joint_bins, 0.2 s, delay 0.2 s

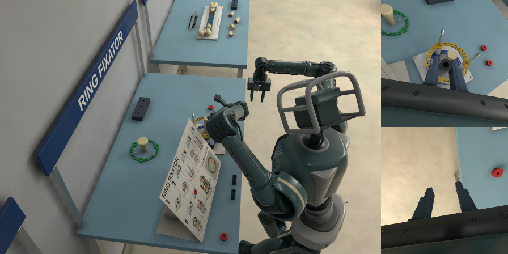R joints 114 71 -105 106 -81 95 -85, 420 -363 144, 0 0 -100, 87 49 0, 42. L joints 135 2 -120 106 -107 55 104, 499 -60 209, 75 -13 -65, -16 -99 1, 19. Torso joints 351. Base. Camera -119 904 1245, 44 -57 -69, -81 -59 -3

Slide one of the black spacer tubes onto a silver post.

128 128 128 128 128 128 128 97 123 125 124 129 119 128 137 0 128 128 128 128
